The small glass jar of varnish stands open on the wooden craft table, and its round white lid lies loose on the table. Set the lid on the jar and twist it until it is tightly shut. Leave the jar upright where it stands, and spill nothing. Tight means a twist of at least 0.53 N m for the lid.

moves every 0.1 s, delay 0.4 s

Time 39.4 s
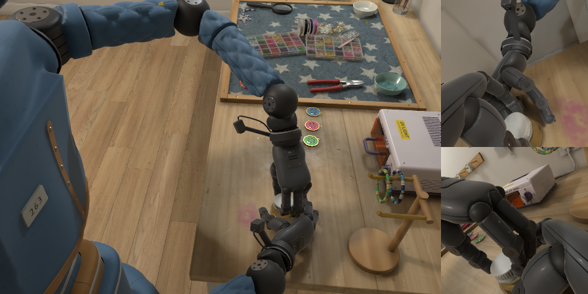C545 R536680377480542589598500522071t517503623i528591625m506591625r487540567e455659290 L535674377501600499472501596034t516480623i526430625m506428624r486457557e483606458

Rt500504500i500496500m500495500
Rt500504500i500496500m500495500
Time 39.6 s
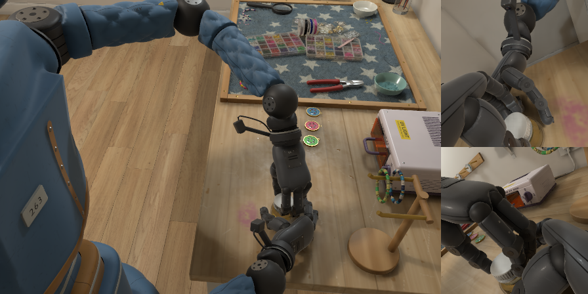C545 R536680377480542589598500522068t517505623i527590625m506589625r487540567e455659290 L535674377501600499472501596034t516480623i526430625m506428624r486457557e483606458

Rt500504500i500496500m500495500
Rt500504500i500496500m500495500
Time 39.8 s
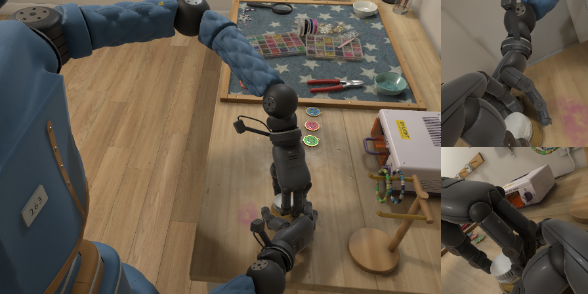C545 R536680377480542589598500522060t517509623i527587625m506585625r487540567e455659290 L535674377501600499472501596034t516480623i526430625m506428624r486457557e483606458

Rt500504500i500495500m500500499
Rt500504500i500495500m500501500
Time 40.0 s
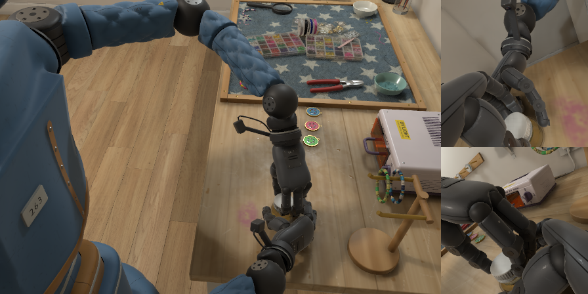C545 R536680377480542589598500522054t517512623i527584625m506582625r487540567e455659290 L535674377501600499472501596034t516480623i526430625m506428624r486457557e483606458

Rt500499500i499495500
Ri499494500
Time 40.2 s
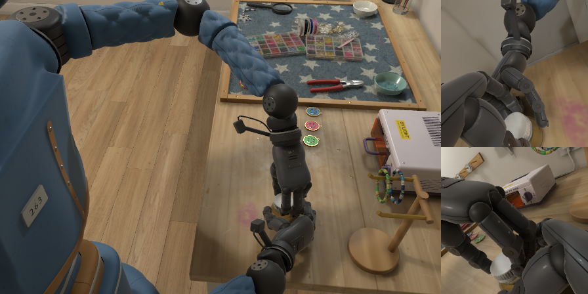C545 R536680377480542589598500522050t517514623i527581625m506580625r487540567e455659290 L535674377501600499472501596034t516480623i526430625m506428624r486457557e483606458

Rt500499500i500499500
Rt501513498i499493498m500493498r500500498
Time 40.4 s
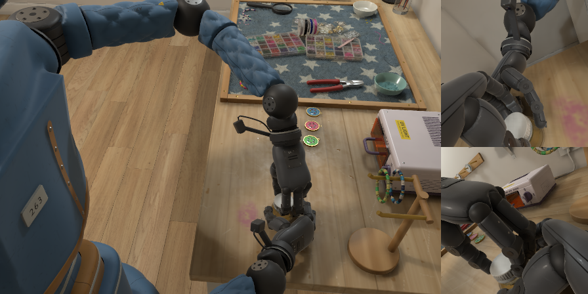C545 R536680377480542589598500522046t517516623i526579625m506579625r487540567e455659290 L535674377500600499472501596034t516480623i526430625m506428624r486457557e483606458

Rt502526495i499488497m500488497r500500497
Rt502532491i499483496m500484496r500500497
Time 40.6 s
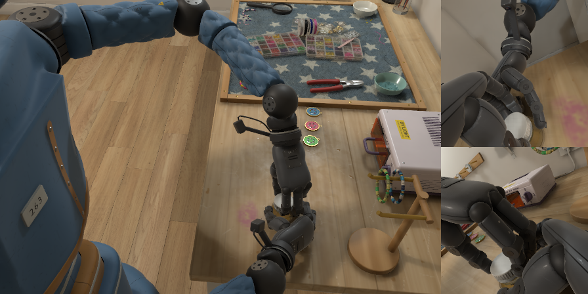C545 R536680377480542589598500522045t517517623i526576625m506581625r487540567e455659290 L535674377501600499472501596034t516480623i526430625m506428624r486457557e483606458

Rr500500497 L497504501
Rt502531491i499483496m500483496r500500497 L497503501501502501500
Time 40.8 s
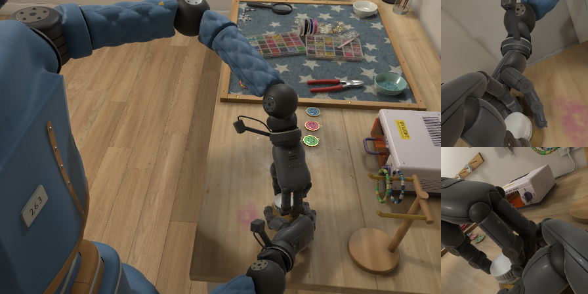C545 R536680377480542589598500522045t517515623i526575625m506580625r487540567e455658290 L535674377500600499472501596034t516480623i526430625m506428624r486457557e483606458

Rr500500497 L497502501501505501500
Rm500484496r500500497 L497503501501508501500
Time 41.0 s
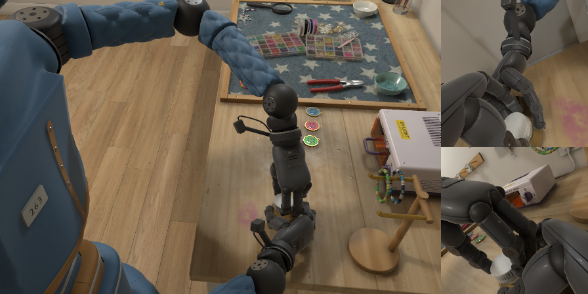C545 R536680377480542589598500522041t517519623i526574624m506579624r487540565e455659290 L535674377501600499473501596034t516480623i526430625m506428624r486457557e483606458

R499499499 L498503502501513500500
Rt503534490i499482496m500483496r500501497 L498503502501517500500
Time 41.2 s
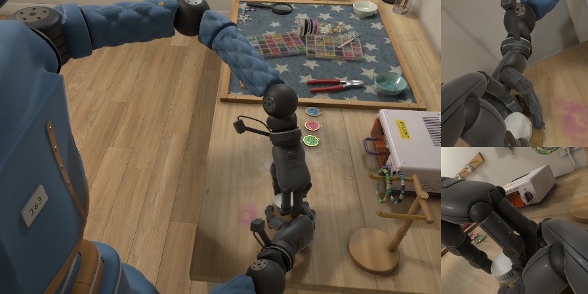C545 R536680377480542589598500522039t517520623i526573624m506578624r487540563e455658290 L535674377501600499473501596034t516480623i526430625m506428625r486457557e483606458

L497503502501519500500
L497503502500520501500
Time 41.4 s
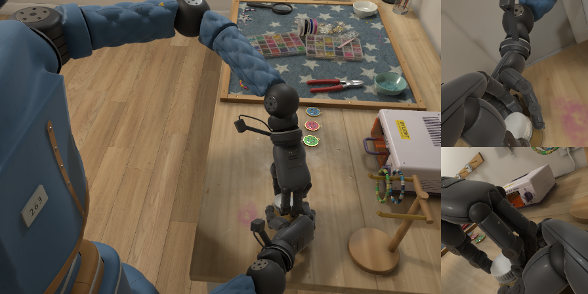C545 R536680377480542589598500522039t517519623i526573624m506578624r487540561e455658290 L535674377500600500476500597034t516480623i526430625m506428625r486457557e484606458

Rt502536489i499482495m500483495r500501499 L497503502500520501500
L497503502501520500500
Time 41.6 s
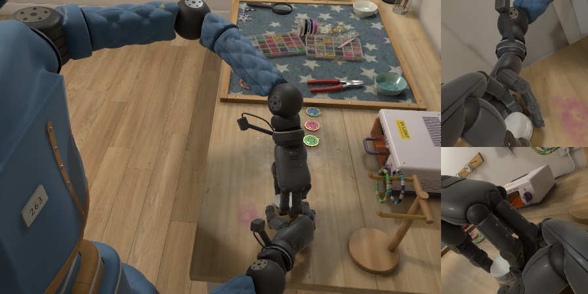C545 R536680377480542589598500522039t517519624i526572624m506577624r487540560e455658289 L535674377500600500484500599034t517480623i526430625m506428625r486457557e484608457

L497503502501520500500t498468489i498519494
L496503502501519501500
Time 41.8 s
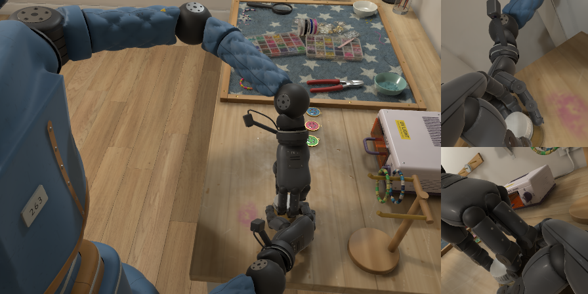C545 R536680377481542589598500521039t518519624i526572625m506577624r487541558e455659289 L535674377500600500497500600034t519480624i526429625m506428625r486457557e485610455

L496503502501517500500
L496502502501513500500t495468489m500516494e504500484
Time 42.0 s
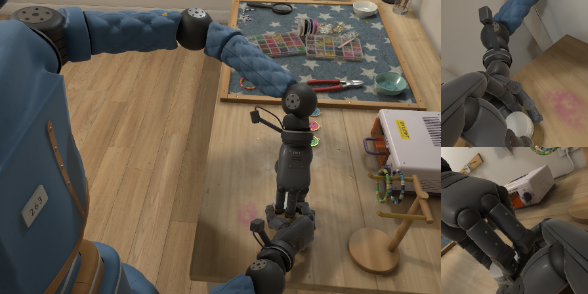C545 R536680377481542589598500521039t519518624i526571625m506576624r487542557e454659289 L535674378500600499511501599034t520480624i526429625m506429625r486457557e485612452

hold
hold
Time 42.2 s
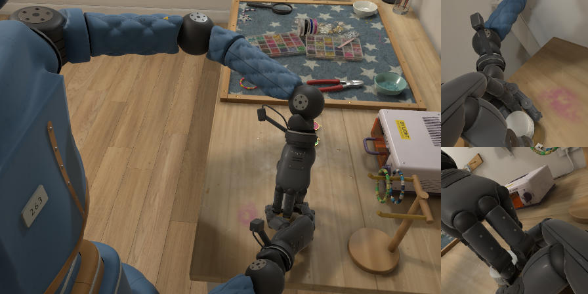C545 R536680377481542589598500521039t519517624i526571624m506575623r487542557e454659289 L535674378500600499524501597034t521479624i526429625m506429625r486457557e487613448

Lt493468490
hold
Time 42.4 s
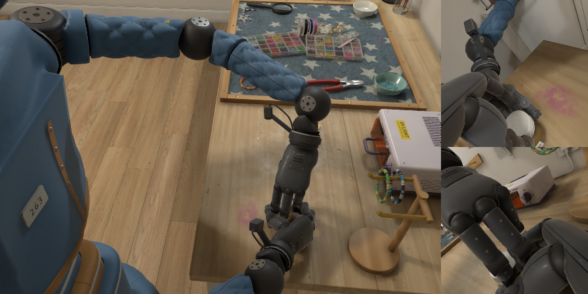C545 R536680377482542589598499521039t519517624i526570624m506575623r487542557e454659289 L535674378500600499534500594034t522479623i526428625m506430624r486457557e487614445

Lt492468489
hold
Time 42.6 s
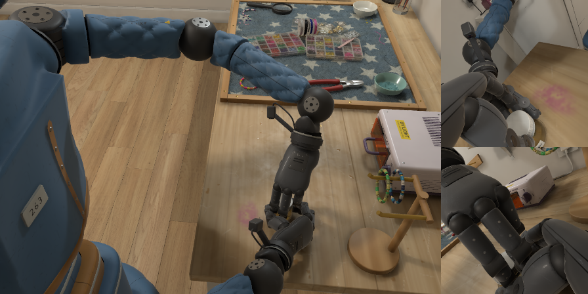C545 R536680377482542589598499520039t519517624i526570624m506575623r487542557e454659289 L535674378500600499538500593034t523479623i526428625m506430624r486457557e488613444

Lt491468489
Rr500501499 Lt495470491i499518495m500513495
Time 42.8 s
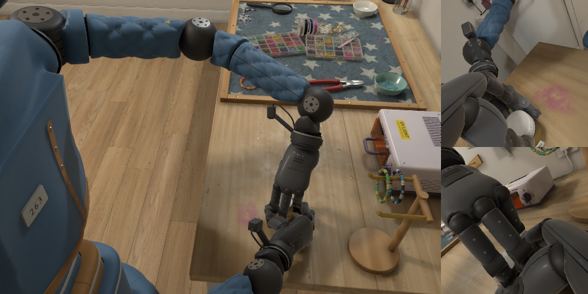C545 R536680377482542589598499520039t519517624i526570624m506575623r487542557e454659289 L535674378500600499538500593034t523479624i526428625m506430624r486457557e488613444

Rt500531492i499488498m500489498r500500501 L496502502501500500500t496486497i500508498m500506498
Rt498511498i500502501m500500501r500499505 L496501502501496500500t501500500i500499500m500501500
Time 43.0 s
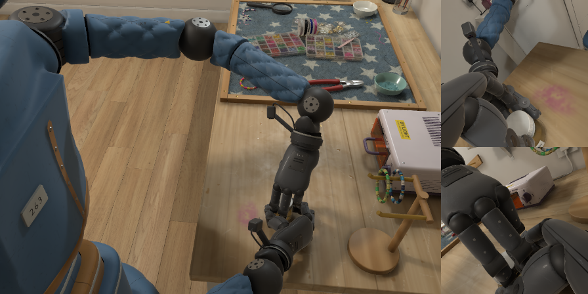C545 R536680377482542589598499520039t520517624i526570624m506575623r487542557e454659289 L535674378500600499538500593034t522479624i526429625m506430624r486457557e488613444

Rt497492500i501515501m500511502r500500507 L496500502501494501500t500501500m500499500
Rt497487499i502518500m500514501r500498508 L496499501501494501500t500501500i500499500m500499500
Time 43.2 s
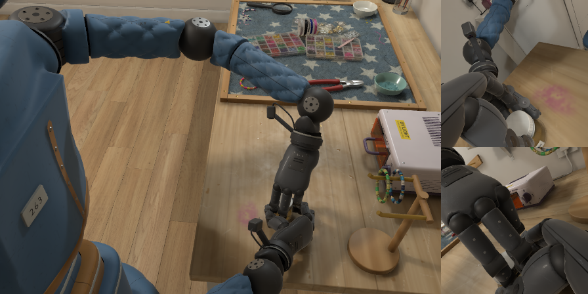C545 R536680377482542589598499520039t520517624i526570624m506575623r487542557e454659289 L535674378500600499538500593034t521480624i526429625m506430624r486457557e488613444

R501497498t497486499i501515499m500513500r500499505 L497499501500495500500t499501500i500498500m500498500
R499496500i501506499m500505500r500499503 L498499501500496500500t500503500i500497500m500497500
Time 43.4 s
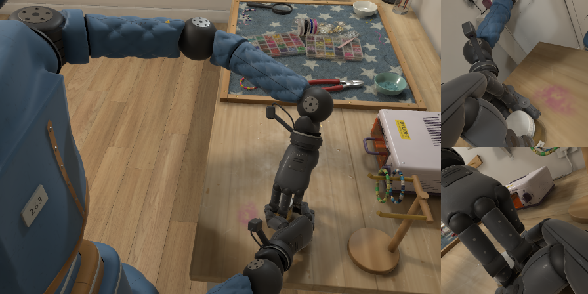C545 R536680377482542589598499520039t520517624i526570624m506575623r486543557e454659289 L535674378500600499536500593034t522480624i526428625m506429624r486457557e488613444

Rt500498500 L498496500t497507500i501492500m500491500r500502504
L499493499500499500500t496505500i501494500m500491500r500502506
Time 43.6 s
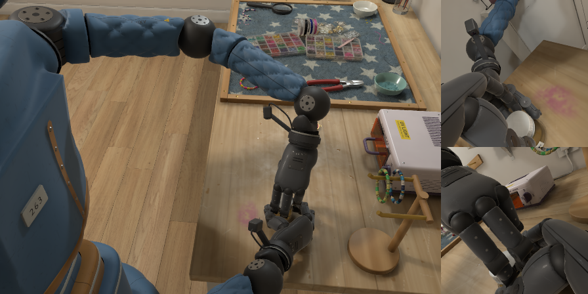C545 R536680377482542589598499521044t519516624i526575625m506578624r487542561e454659289 L535674378500600500531500595038t523482624i526427625m506428625r486457557e487613446

R500497495t500502500 L499489499i500497500m500495500r500502507
R501496488t500501500 L499487500t497500500m500499500r500501506
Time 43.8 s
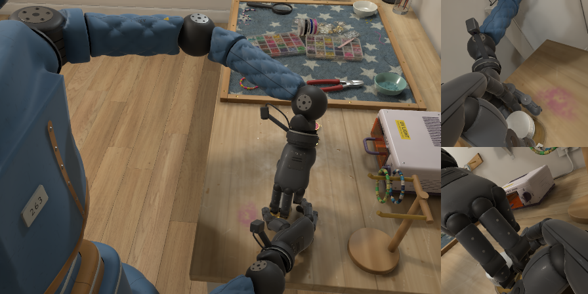C545 R536680376481542589598500521065t517506624i527588625m506588625r487540566e454659289 L535674378500600500527500596040t522482624i526426625m506427625r486457557e487612448

R503493479 L498483500m500501500r500500504
R505490471 L498479500t499499500
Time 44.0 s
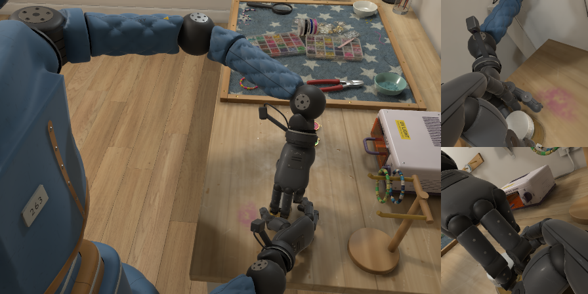C545 R536680376480542589598500522070t517503623i527589624m506590625r487540566e455658289 L534674378499600500525500597046t522485624i526423625m506424625r487458557e487612449

R507482465 L494472502498498500500m500501500e498486509
R508473463 L488467504495494500500
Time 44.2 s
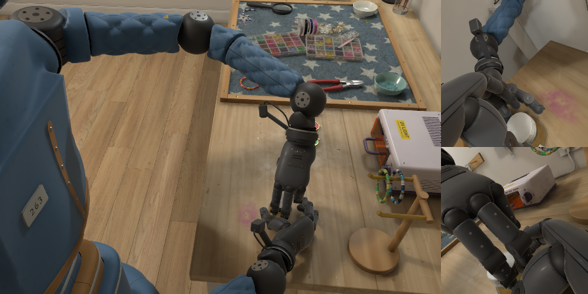C545 R536680376480542589598500522069t517504623i527589624m506589625r487540567e455658289 L535672378499600500524500597053t519488624i527419625m506418625r487460562e487611449

R507470466 L482470508491489500500
R505474473 L477477510488484500500
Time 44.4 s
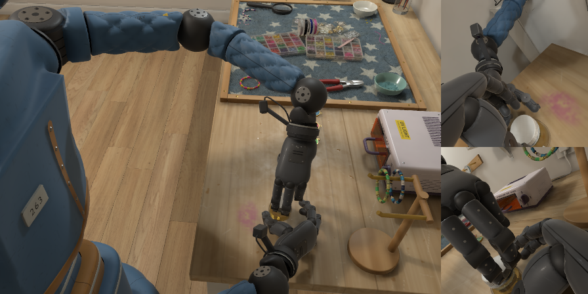C545 R537679372480542589598500522068t517504623i527589624m506589625r487540567e454658287 L534669378500600500524500597052t517488624i527420625m506419625r487460566e486610450

R503480480 L477483510485482501500
R502483486 L480487508484482501500
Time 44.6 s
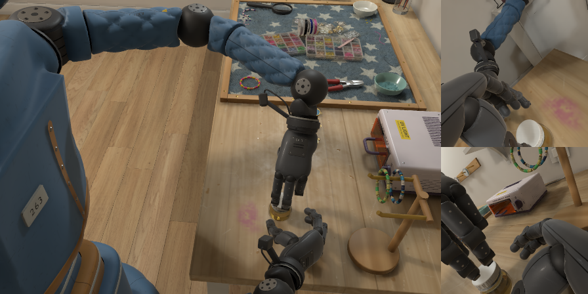C545 R539676364480542589598500522068t517504623i527589624m506589625r487540567e454657282 L534663378500600499523501597051t517487624i527420625m506419625r487460566e486607452

R501490491 L484490507486484501500
R500495496 L487491505489487500500e480501522
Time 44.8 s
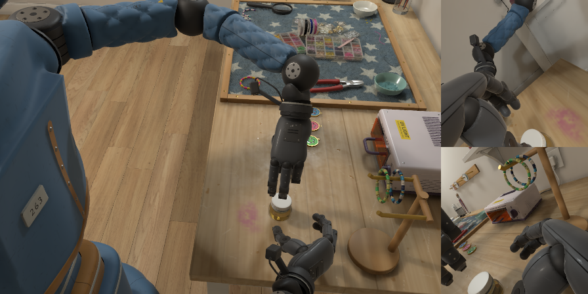C545 R541669356480542589598500522068t517504623i527589624m506589625r487540567e455654277 L530656380500600493515507599051t517487624i527420625m506419625r487460566e483605460

L492494503494492500500
L496496501498497500500
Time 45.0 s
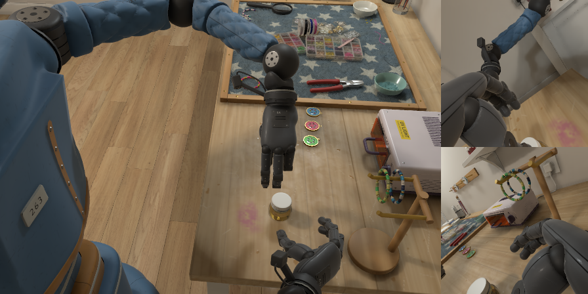C545 R541665352480542589598500522068t517504623i527589624m506589625r487540567e456653274 L525653382502598482502518598051t517487624i527420625m506419625r487460566e477605470

hold
hold
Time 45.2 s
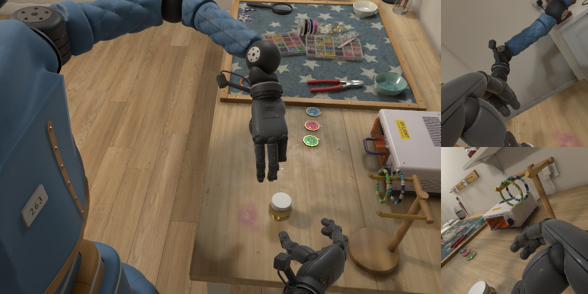C545 R542663350480542589598500522068t517504623i527589624m506589625r487540567e456652273 L522650383504596472489529595051t517487624i527420625m506419625r487460566e471607477

L499499499500500500500
hold
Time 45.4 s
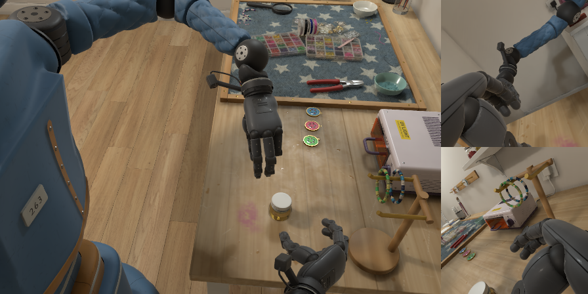C545 R542662350480542589598500522068t517504623i527589624m506589625r487540567e456652273 L520649384506594467483534593051t517487624i527420625m506419625r487460566e467606481

hold
hold
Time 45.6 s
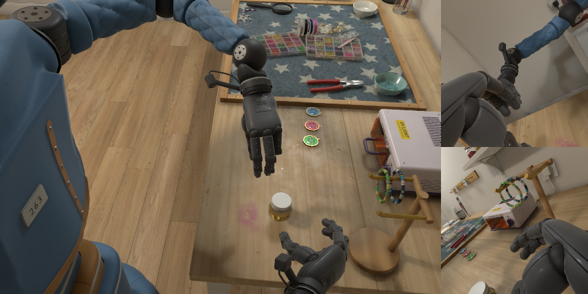C545 R542663350480542589598500522068t517504623i527589624m506589625r487540567e456652273 L520649384506594467482534592051t517487624i527420625m506419625r487460566e467606481

hold
hold
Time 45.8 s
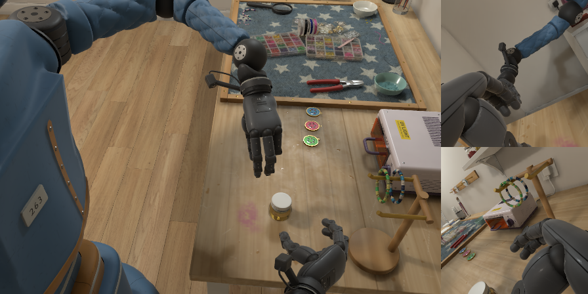C545 R542663350480542589598500522068t517504623i527589624m506589625r487540567e456652273 L520649384506594467482534592051t517487624i527420625m506419625r487460566e467606481

hold
hold
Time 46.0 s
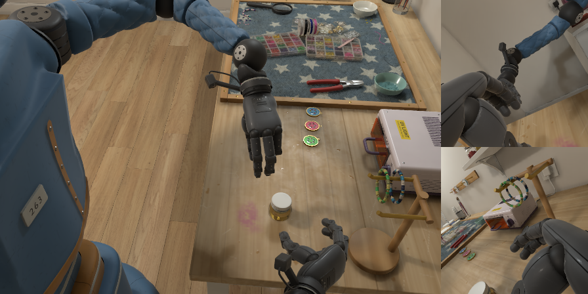C545 R542663350480542589598500522068t517504623i527589624m506589625r487540567e456652273 L520649384506594467482534592051t517487624i527420625m506419625r487460566e467606481

hold
hold
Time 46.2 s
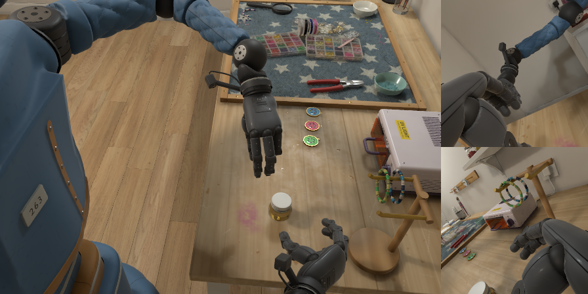C545 R542663350480542589598500522068t517504623i527589624m506589625r487540567e456652273 L520649384506594467482534592051t517487624i527420625m506419625r487460566e467606481

hold
hold
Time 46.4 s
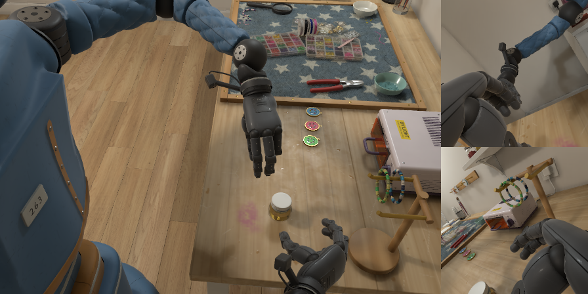C545 R542663350480542589598500522068t517504623i527589624m506589625r487540567e456652273 L520649384506594467482534592051t517487624i527420625m506419625r487460566e467606481

hold
hold
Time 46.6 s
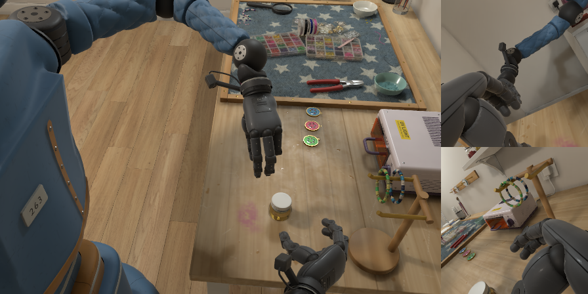C545 R542663350480542589598500522068t517504623i527589624m506589625r487540567e456652273 L520649384506594467482534592051t517487624i527420625m506419625r487460566e467606481

hold
hold
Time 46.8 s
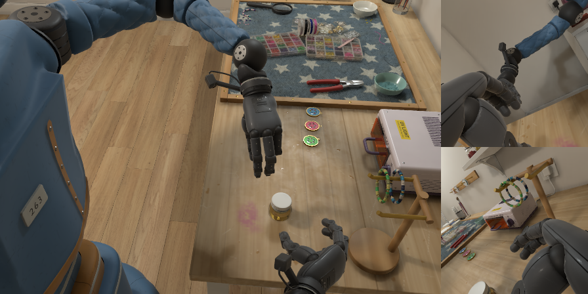C545 R542663350480542589598500522068t517504623i527589624m506589625r487540567e456652273 L520649384506594467482534592051t517487624i527420625m506419625r487460566e467606481

done
